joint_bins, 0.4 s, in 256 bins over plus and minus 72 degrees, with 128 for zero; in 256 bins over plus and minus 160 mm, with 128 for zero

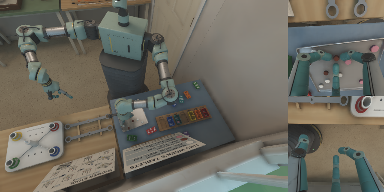R joints 96 65 -104 109 -120 98 -76, 443 -367 99, 0 0 -100, 1 -100 0, 62, tips 0 -85 146, 13 8 147, -14 8 147. L joints 81 29 -100 102 -128 93 -76, 475 113 8, 0 0 -100, -54 -84 0, 24, tips 0 20 133, 17 -10 132, -17 -10 133. Torso joints 321. Base. Camera 759 252 959, -47 -4 -88, -22 97 7

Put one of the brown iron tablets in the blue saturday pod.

128 128 128 128 128 128 128 110 128 128 128 128 128 128 128 128 128 128 128 128 128 128 127 128 43 128 128 128 128 128 128 128 128 128 128 128 128 128
